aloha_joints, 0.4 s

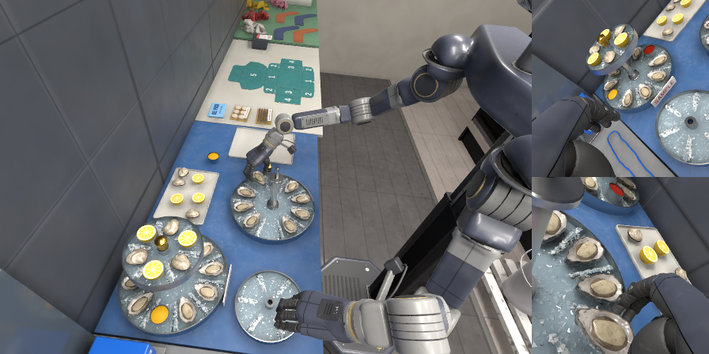R joints 48 42 -75 63 62 -47 -34, 568 -211 74, 0 0 -100, 80 61 0, 44, tips 15 16 124, 24 75 126, 6 75 125, -10 42 56, -22 42 51. L joints 66 31 -22 110 48 -110 -36, 393 389 304, 0 0 -100, -94 34 0, 96, tips 15 12 123, 21 -106 124, 4 -106 125, -13 -107 122, -28 -104 102. Torso joints 725. Base. Camera 505 579 910, 2 -68 -73, -99 -10 6
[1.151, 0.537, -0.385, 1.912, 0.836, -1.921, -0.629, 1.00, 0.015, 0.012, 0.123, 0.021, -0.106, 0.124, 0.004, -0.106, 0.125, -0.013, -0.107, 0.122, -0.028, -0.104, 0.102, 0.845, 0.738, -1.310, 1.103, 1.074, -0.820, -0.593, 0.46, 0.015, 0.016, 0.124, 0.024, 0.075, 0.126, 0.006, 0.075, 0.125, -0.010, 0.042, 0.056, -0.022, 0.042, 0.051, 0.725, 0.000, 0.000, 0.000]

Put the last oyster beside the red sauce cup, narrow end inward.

[1.151, 0.537, -0.385, 1.913, 0.837, -1.922, -0.629, 1.00, 0.015, 0.012, 0.123, 0.021, -0.106, 0.124, 0.004, -0.106, 0.125, -0.013, -0.107, 0.122, -0.028, -0.104, 0.102, 0.800, 0.715, -1.289, 0.998, 1.123, -0.761, -0.696, 0.31, 0.016, 0.026, 0.123, 0.024, 0.069, 0.125, 0.006, 0.070, 0.124, -0.010, 0.043, 0.056, -0.021, 0.041, 0.052, 0.725, 0.000, 0.000, 0.000]
